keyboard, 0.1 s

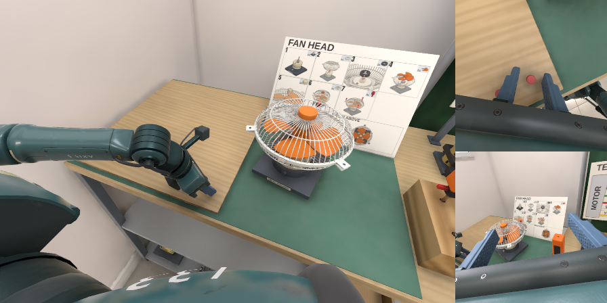R 423 88 73, -12 7 99, 99 -8 13, 110. L -54 440 324, 39 89 24, 53 0 -85, 36. Base. Head 23 45. Camera 1343, 0 70 71, 100 0 0

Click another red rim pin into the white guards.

L> x36
